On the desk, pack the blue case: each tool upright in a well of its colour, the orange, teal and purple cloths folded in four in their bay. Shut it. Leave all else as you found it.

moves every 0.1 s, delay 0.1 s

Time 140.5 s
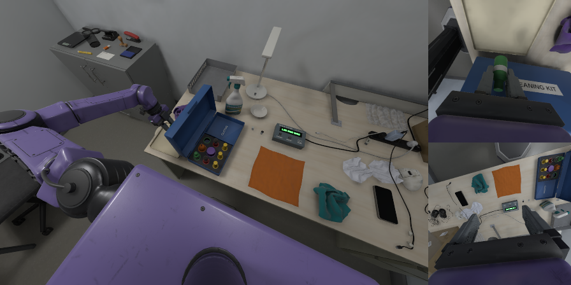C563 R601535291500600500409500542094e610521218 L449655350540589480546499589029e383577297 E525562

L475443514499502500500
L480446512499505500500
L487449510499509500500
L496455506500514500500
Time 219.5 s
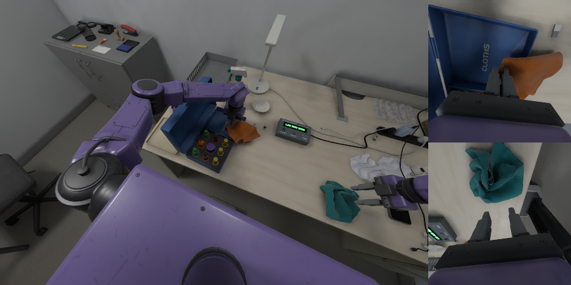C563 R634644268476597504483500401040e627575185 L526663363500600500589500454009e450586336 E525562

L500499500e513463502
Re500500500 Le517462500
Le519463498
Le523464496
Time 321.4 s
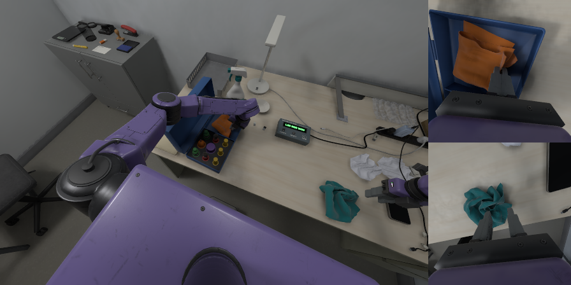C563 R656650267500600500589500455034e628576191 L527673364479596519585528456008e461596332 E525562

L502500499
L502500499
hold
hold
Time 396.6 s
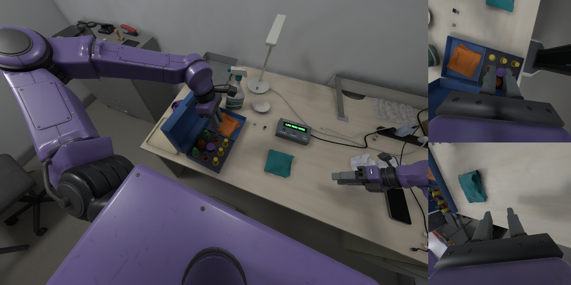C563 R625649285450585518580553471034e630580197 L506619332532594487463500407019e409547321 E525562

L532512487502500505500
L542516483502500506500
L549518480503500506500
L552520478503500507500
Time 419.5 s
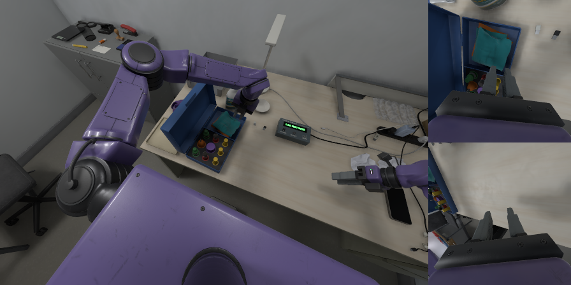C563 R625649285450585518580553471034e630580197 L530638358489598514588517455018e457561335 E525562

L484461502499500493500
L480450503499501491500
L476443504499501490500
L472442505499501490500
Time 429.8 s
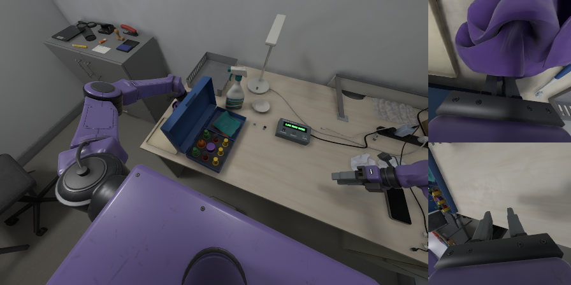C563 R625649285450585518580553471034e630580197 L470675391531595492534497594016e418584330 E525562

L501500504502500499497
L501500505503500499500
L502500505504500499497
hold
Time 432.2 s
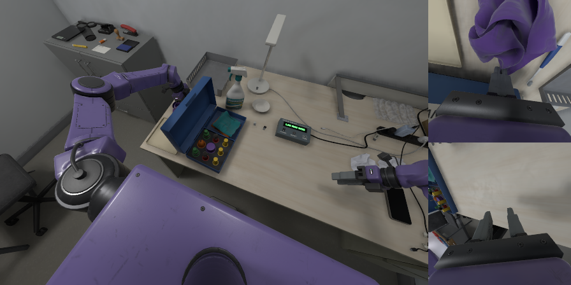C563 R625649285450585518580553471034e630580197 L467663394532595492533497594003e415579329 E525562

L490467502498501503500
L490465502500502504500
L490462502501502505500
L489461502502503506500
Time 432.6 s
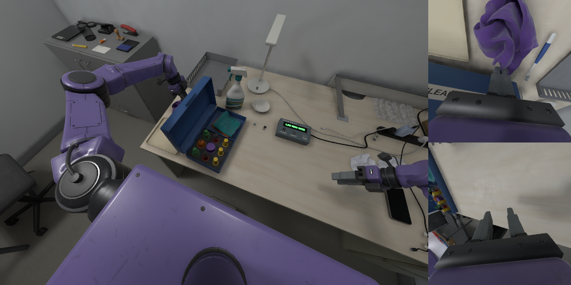C563 R625649285450585518580553471034e630580197 L464652395528595490535499594003e413574328 E525562

L489460502502503506500
L489460503502503507500
L489460503502503507500
L489460503502504507500
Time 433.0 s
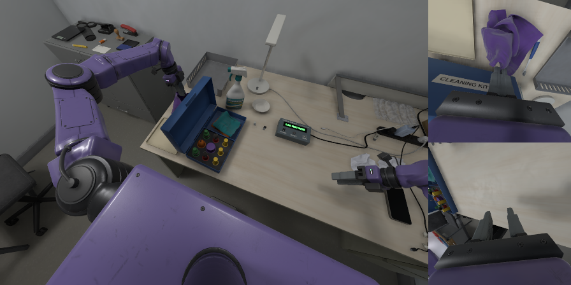C563 R625649285450585518580553471034e630580197 L460639396521597492538500593003e411569327 E525562

L490459502503504506500
L490458501503503505500
L491457500504503505500
L493455498504502504500
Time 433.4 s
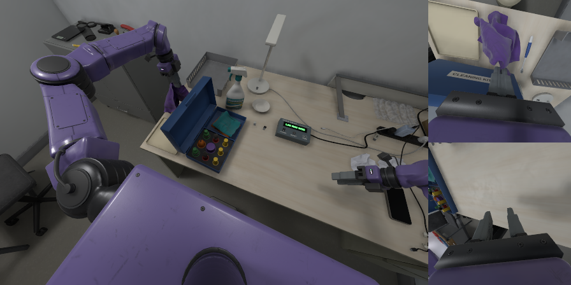C563 R625649285450585518580553471034e630580197 L457625396515599495541499591003e410563326 E525562

L494454497505502503500
L494454496506502502500
L494453495506503501500
L494453495506503501500
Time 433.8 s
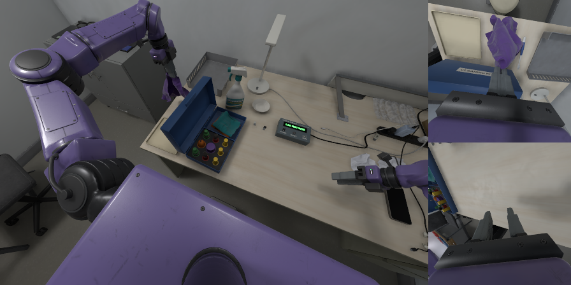C563 R625649285450585518580553471034e630580197 L454611395511599500543495590003e407558323 E525562

L495453495506502501500
L495453496506502502500
L495453496506502502500
L495453496506502502500
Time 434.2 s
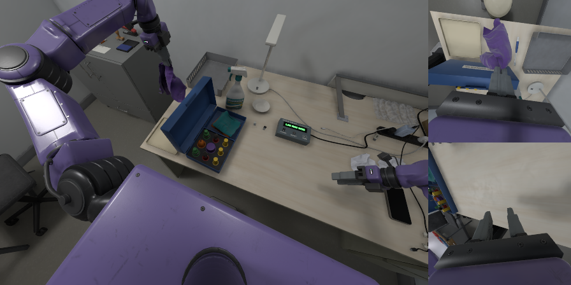C563 R625649285450585518580553471034e630580197 L453595394510599507546489588003e404554319 E525562

L496455496506502501500e498490495
L496460496505502501500
L496468497504502501500
L497478498
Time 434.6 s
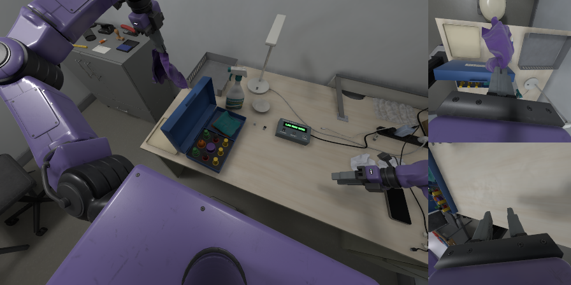C563 R625649285450585518580553471034e630581197 L451581393509599513548484586003e403550317 E525562

L499487499
L499494500501500500500
hold
hold
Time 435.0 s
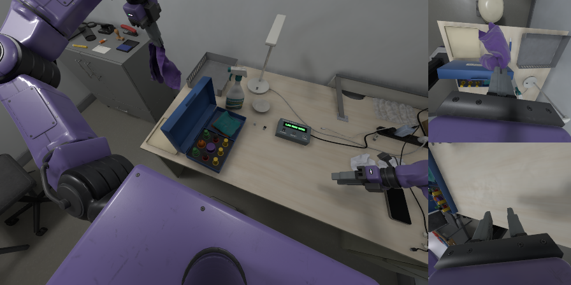C563 R625649285450585518580553471034e630581197 L451577392509599515549483586003e403548317 E525562

L500500500
hold
hold
hold
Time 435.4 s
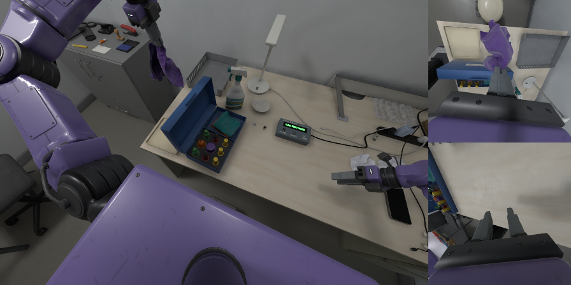C563 R625649285450585518580553471034e630581197 L451577392509598515549482586003e403548317 E525562

hold
hold
hold
hold
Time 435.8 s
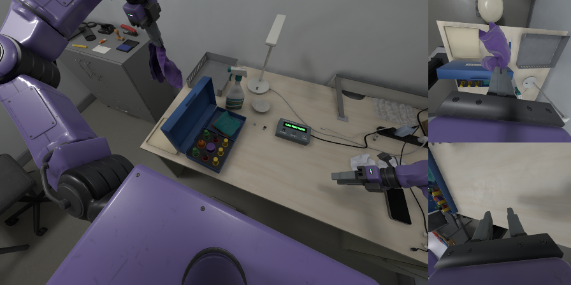C563 R625649285450585518580553471034e630581197 L451577392509598515549482586003e403549317 E525562

hold
hold
hold
hold
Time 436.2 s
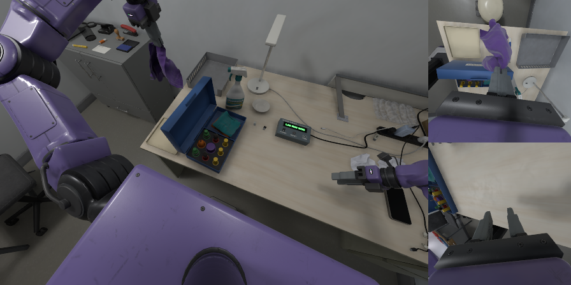C563 R625649285450585518580553471034e630581197 L451577392509598515548482586003e403549317 E525562

hold
hold
hold
hold
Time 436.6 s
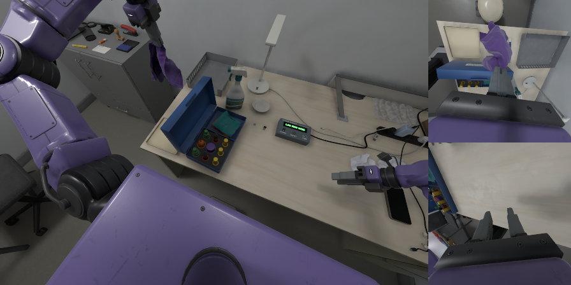C563 R625649285450585518580553471034e630581197 L451577392509598515548482586003e403549317 E525562

hold
hold
hold
hold
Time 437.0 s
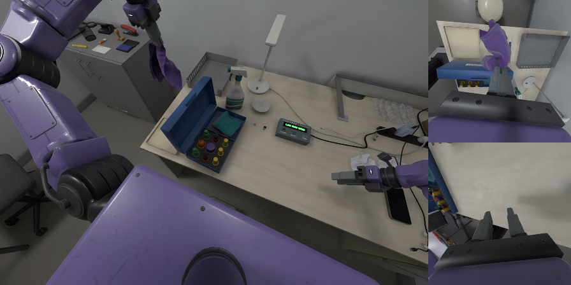C563 R625649285450585518580553471034e630581197 L451577392509598515549482586003e403549317 E525562

hold
hold
hold
hold
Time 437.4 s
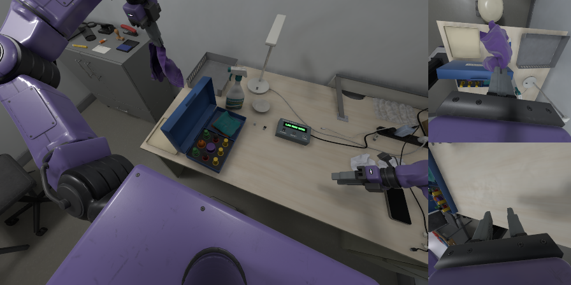C563 R625649285450585518580553471034e630581197 L451577392509598515548482586003e403549317 E525562

hold
hold
hold
hold
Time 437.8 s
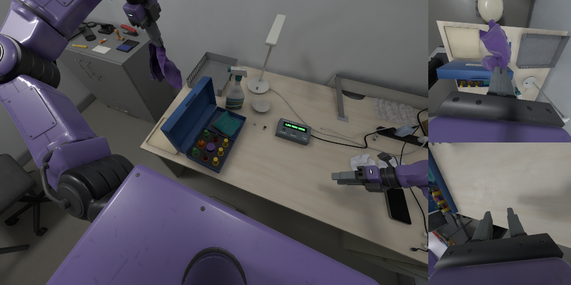C563 R625649285450585518580553471034e630581197 L451577392509598515548482586003e403549317 E525562

hold
hold
hold
hold
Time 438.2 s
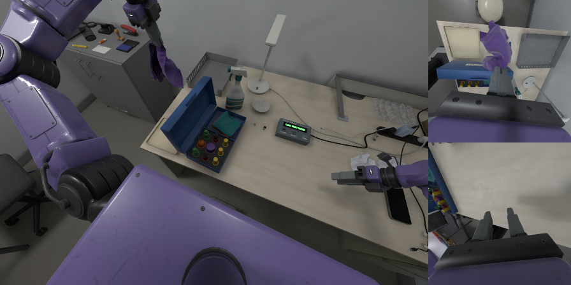C563 R625649285450585518580553471034e630581197 L451577392509598515548482586003e403549317 E525562

hold
hold
hold
L500498499500501500500
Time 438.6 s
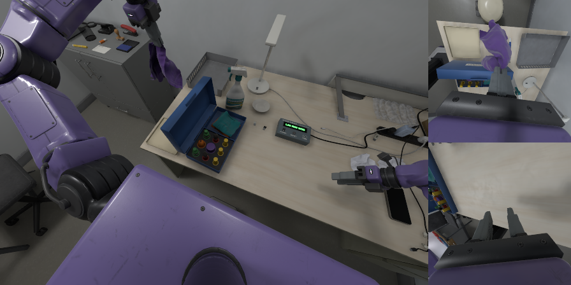C563 R625649285450585518580553471034e630581197 L451577392509598515549482586003e403549317 E525562

R500499500500499500500 L500495498501502500500
R500498500500498499500 L500486496503505500500
R500496500500496499500 L500475494505508500500
R500494500500494499500 L500461490507513500500
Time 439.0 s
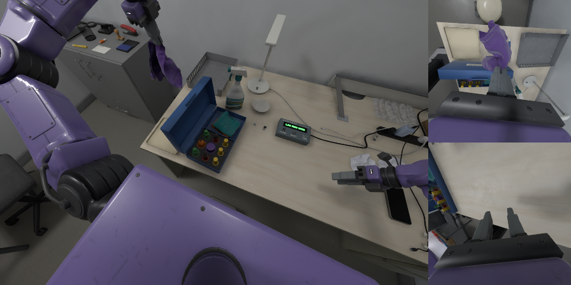C563 R625649285450585517580553472034e630581197 L451574392509598517551481584003e403548316 E525562

R500493499500493499500 L501451487509517500500
R500492499500492498500 L501444485511520501500
R500492499500492498500 L502442484512521501500
R499492500501491498500 L503444484512521501500
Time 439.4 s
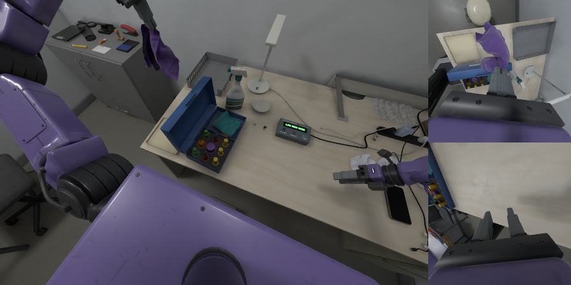C563 R625647285450586513583551479034e630581199 L451559388513596525566473570003e402545313 E525562

R499492500502491499500 L506449483511521501500
R498492500506491499500 L511459481509521503500
R497492499509490499500 L517469480508522505500
R496493499513490499500 L522478478507522506500
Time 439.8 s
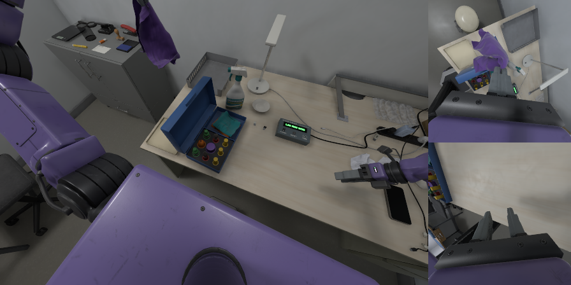C563 R625644285450586511586551489034e630580199 L453543382518593532581467549003e401540310 E525562

R496493499515490499500 L525483477507522506500
R496493499516490499500 L526486477506522507500
R496493498516490499500 L526487477506522507500
R495493498516490499500 L526488477506522507500
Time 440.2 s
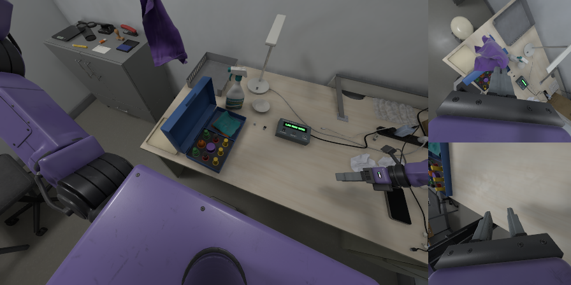C563 R623642284450584520586550508034e629578195 L461537375519592535592471525003e402537308 E525562

R495493498515490499500 L527490477506522507500
R495493499515491500500 L528492477506522508500
R494493500514491500500 L530494477505522508500
R495494500512491501500 L533498477505522508500
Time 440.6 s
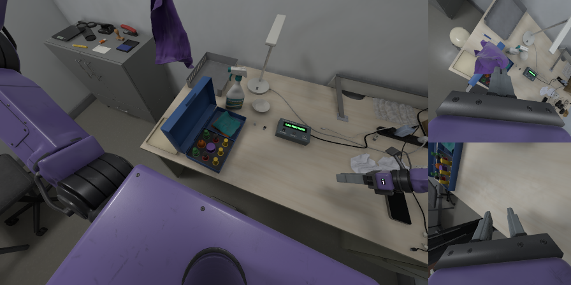C563 R622639284448581528585546525034e628576190 L470534367520591536598478500003e404534307 E525562

R494494500511491501500 L535500477504523508500
R494495500510491502500 L535503477503523509500
R494495500510491502500 L535504477503523509500
R494495500510492502500 L535504477503522509500
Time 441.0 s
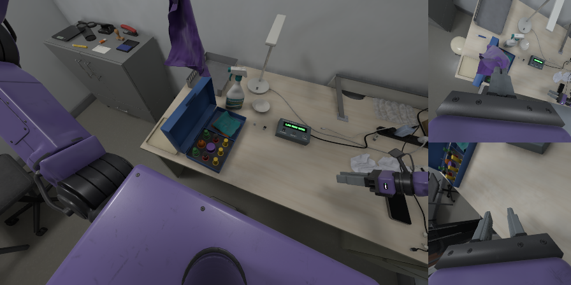C563 R620638284444576533581543540034e628575188 L481534360520591535596489474003e407530308 E525562

R494494500510492502500 L536504477503522509500
R494494500510492502500 L536504476503522509500
R495495501510492501500 L534504477503521508500
R496496500507494501500 L524503484502515505500
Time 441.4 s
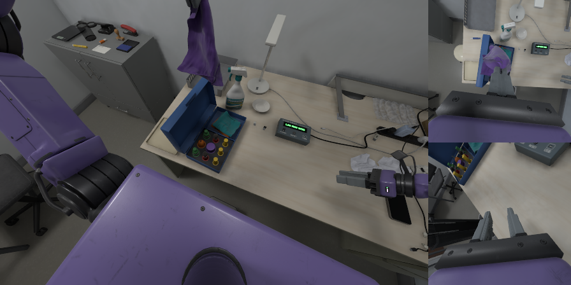C563 R618636284439571536576539552034e627575187 L493535352519592534587500451003e413527309 E525562

R498498500 L513502491501509503500
hold
hold
hold
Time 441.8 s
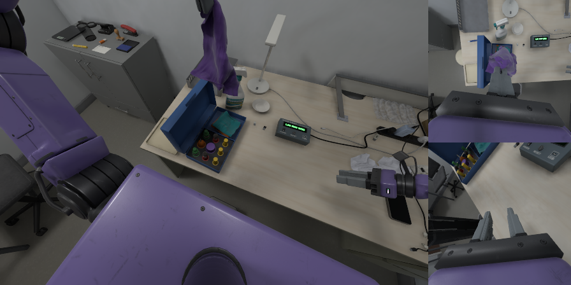C563 R617635284438569536574537556034e627575187 L497536349519592533582504442003e416525309 E525562

hold
R500500500
hold
hold
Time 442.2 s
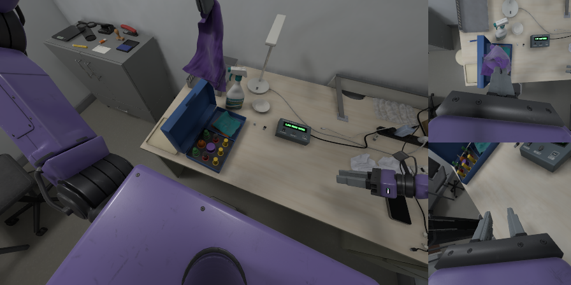C563 R617635284438569536574537556034e627575187 L497536349519592533582504442003e416525309 E525562

hold
hold
hold
R498498500503497500500 L511502493501507503500
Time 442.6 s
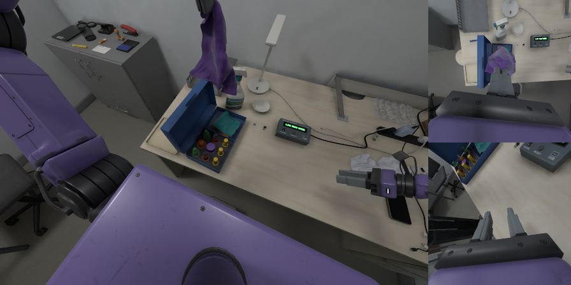C563 R617635284438569536574537556034e627575187 L497536349519592533582504442003e416525309 E525562

R496497500506495501500 L523505486502514505500
R495496500508494501500 L532510481502519507500
R495497500509494501500 L536514479501522508500
R495497500509494501500 L536519479500523508500
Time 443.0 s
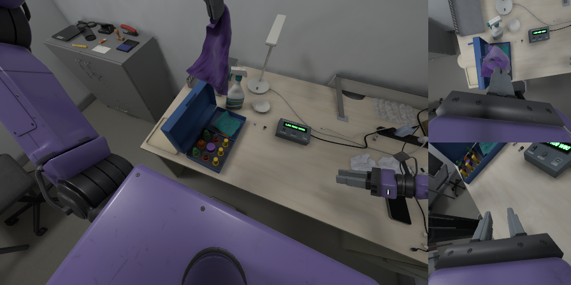C563 R616634284435567537571534562034e627575187 L504538345519593532572509431003e420523310 E525562

R495497500509494501500 L535523480499523508500
R495497501508495501500 L534525480499523508500
R495497500508495501500 L534525480499523508500
R495497500508495501500 L535526480498523508500
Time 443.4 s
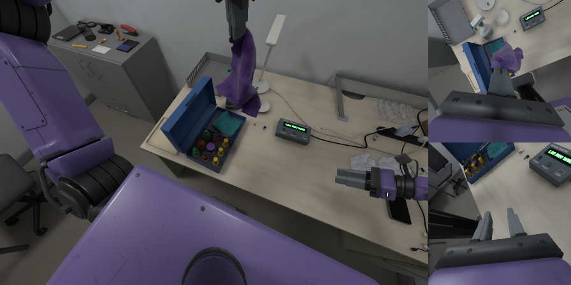C563 R615633284432562539566528570034e627574186 L516545338517595527551515415003e427522312 E525562

R495498500508495501500 L535525480498523508500
R495498500508495501500 L535525480498523508500
R494498500508495501500 L534526480499523507500
R494497500509495501500 L534526481499522507500
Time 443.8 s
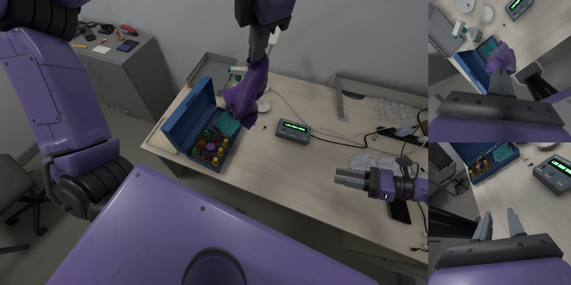C563 R613633284429558541562522576034e627574186 L527553332514597521526517405003e437521315 E525562

R494497500509495500500 L533526481498522507500
R495497500508495501500 L532525482498523507500
R495498501507496501504 L530525483498523507500
R495498501507496501500 L527526486497523505500
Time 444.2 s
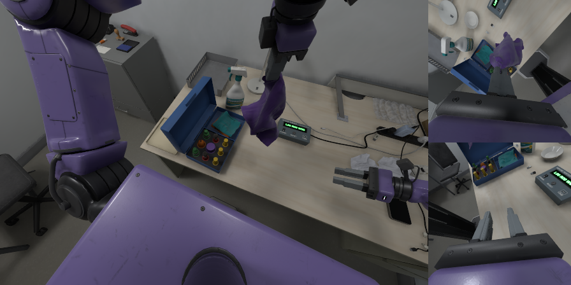C563 R611632284427553542557515581034e627574186 L538562326510598516500516401003e448522316 E525562

R494498501506497501505 L524526488497523504500
R494497501506497501500 L521526490496524503500
R494497501505498501503 L520526491496524503500
R495497501505498502500 L520526492496524502500
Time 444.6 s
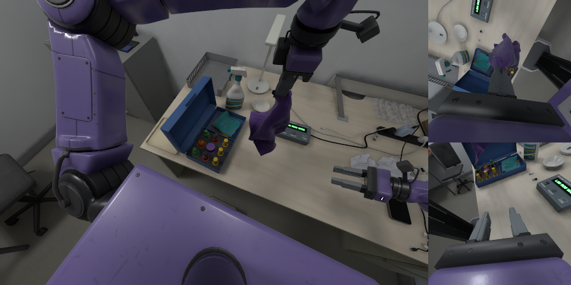C563 R609631285425550543554510584045e627575186 L546570322508599510473512404003e457525318 E525562

R495497502505498502503 L520526492496523502500
R495497502506498502500 L519526492496523502500
R495497502506498501504 L519526492496523503500
R495497501506498501500 L518525492496524503500
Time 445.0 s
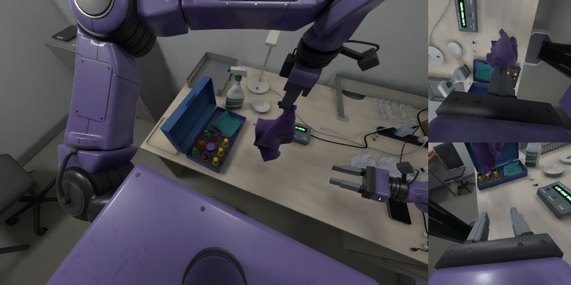C563 R608630285423545544552506585052e627575186 L552579319507600503449507414003e463529320 E525562

R495497501505498501500 L518524492496523502500
R495498501504498502500 L516522493497520502500
R496498501504498501500 L513518495497516501500
L508512497498511501500
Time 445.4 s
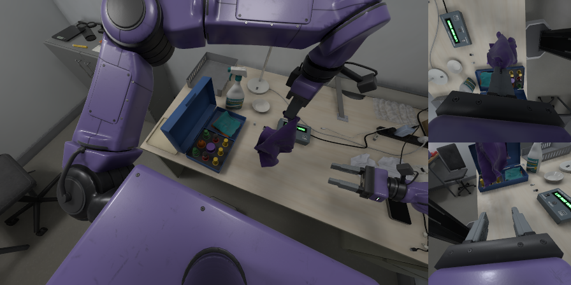C563 R606629286421542545550501587052e627575186 L558587317504600498429501429003e471534321 E525562

R498499500502500500503 L505507498499507501500
hold
R499500500500500500500
R500500500
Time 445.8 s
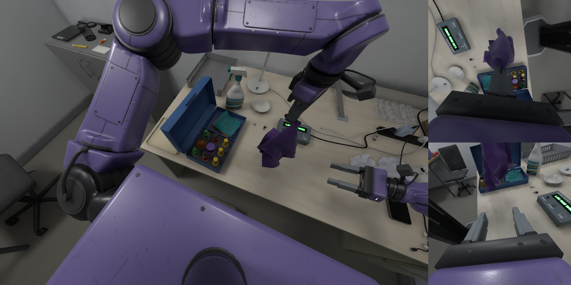C563 R606629286421541546550500587055e627575186 L560589316503600496424500435003e474536321 E525562

hold
hold
hold
hold
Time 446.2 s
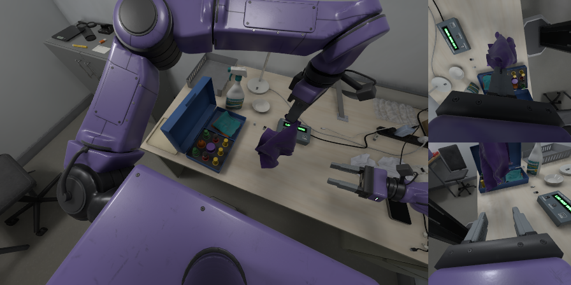C563 R606629286421541545549500587055e627575186 L560589316503600496424500435003e474536321 E525562

hold
hold
hold
hold
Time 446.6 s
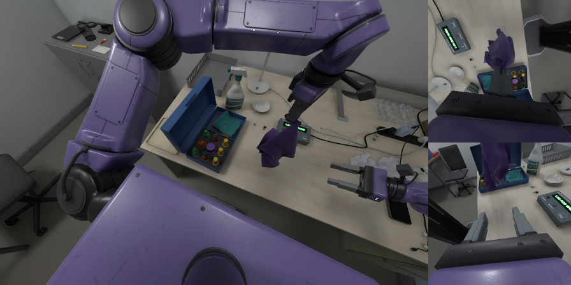C563 R606629286421541545549500587055e627575186 L560589316503600496424500435003e474536321 E525562

hold
hold
hold
hold
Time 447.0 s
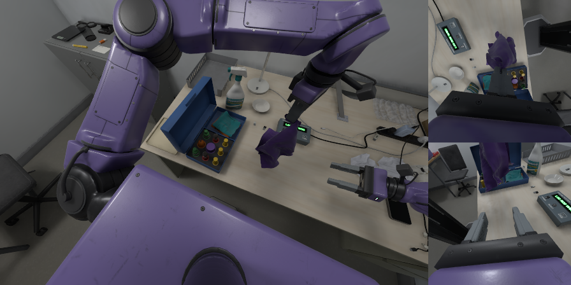C563 R606629286421541545549500587055e627575186 L560589316503600496424500435003e474536321 E525562

hold
hold
hold
hold
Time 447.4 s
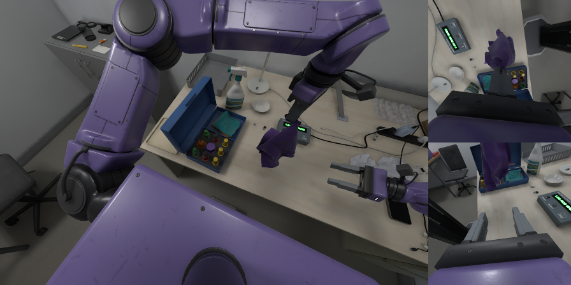C563 R606629286421541545549500587055e627575186 L560589316503600496424500435003e474536321 E525562

hold
hold
hold
hold
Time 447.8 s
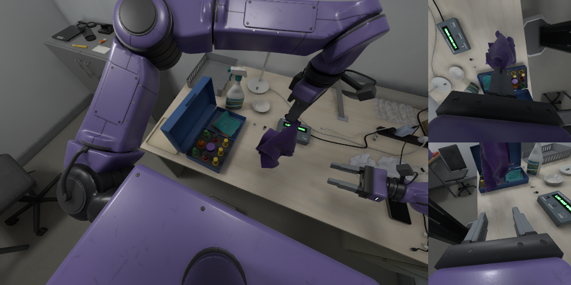C563 R606629286421541545549500587055e627575186 L560589316503600496424500435003e474536321 E525562

hold
hold
hold
hold
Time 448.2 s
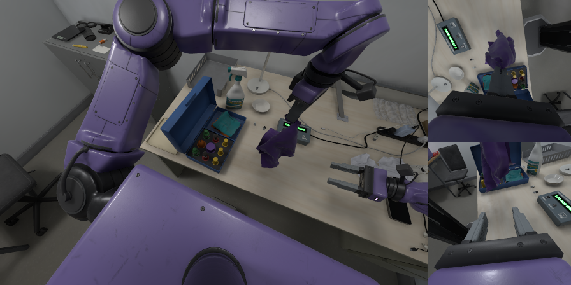C563 R606629286421541545549500587055e627575186 L560589316503600496424500435003e474536321 E525562

hold
hold
hold
hold
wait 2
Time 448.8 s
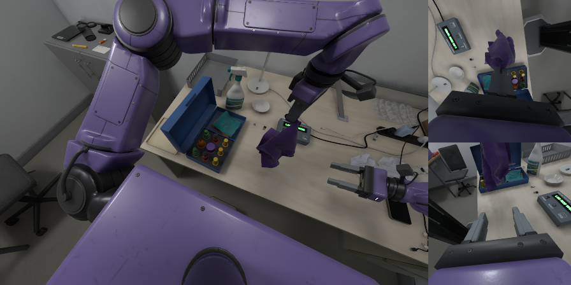C563 R606629286421541545549500587055e627575186 L560589316503600496424500435003e474536321 E525562

hold
L500500500500502500500
R499500500 L500501500500504500500
R498500501 L501502499500508500500
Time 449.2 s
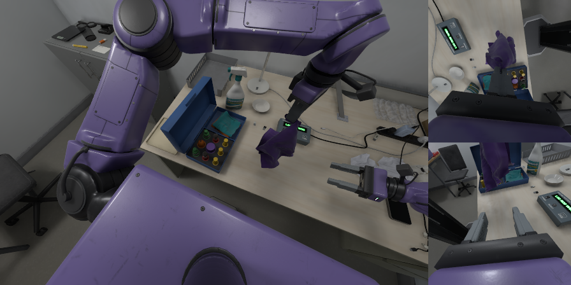C563 R606629286421541545549500587055e627575186 L560589316503600496423500436003e474536321 E525562

R497500502500499500500 L502504499500511500500
R497499503 L502504500500514500500
R497499503500498500500 L503505500500516500500
R496499503 L503505500499518500500
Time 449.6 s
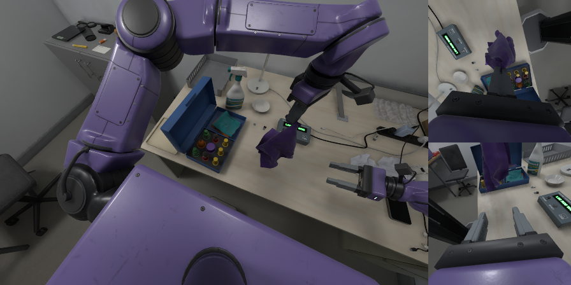C563 R605629286420541545549500587055e627576187 L560590316502600496416500446003e475536321 E525562

R496500503500498500500 L503505500499518500500
R496500503 L503505500500518500500
R496500503 L503505500500518499500
R496500502500499500500 L503505499500518500500
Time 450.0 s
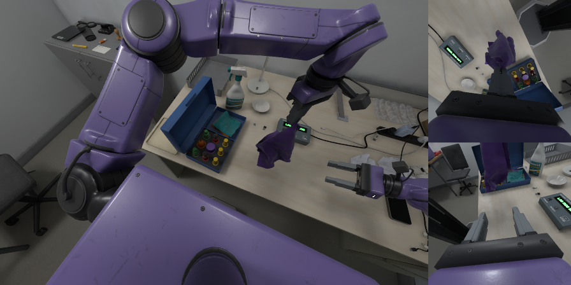C563 R604629287420541543547500588055e627576188 L562592316501600495407500464003e476537321 E525562

R496500502500498500500 L503505499500518500500
R496500503 L503505500500518500500
R497500503500498500500 L503505500500518500500
R496500503 L503505500500518500500
